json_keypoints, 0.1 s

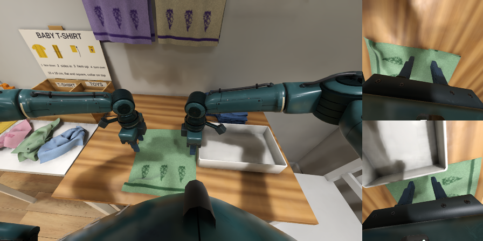R 427 -11 836, 0 0 -100, -100 0 0, 43. L 421 205 837, 1 0 -100, 100 0 1, 43. Base. Head 5 45. Camera 110 7 1295, 70 6 -71, 9 -100 0
{"right": {"points": [427.1, -10.8, 955.6, 458.8, -11.0, 835.7, 395.6, -11.0, 835.6]}, "left": {"points": [419.7, 205.2, 957.1, 452.5, 205.0, 837.4, 389.4, 205.0, 836.8]}, "base": [0.0, 0.0, 0.000], "head": [0.088, 0.786]}

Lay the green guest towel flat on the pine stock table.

{"right": {"points": [411.5, -10.7, 947.7, 442.7, -10.9, 827.6, 379.5, -10.9, 827.8]}, "left": {"points": [403.0, 204.1, 949.4, 435.3, 203.7, 829.6, 372.2, 203.8, 829.2]}, "base": [0.0, 0.1, 0.000]}
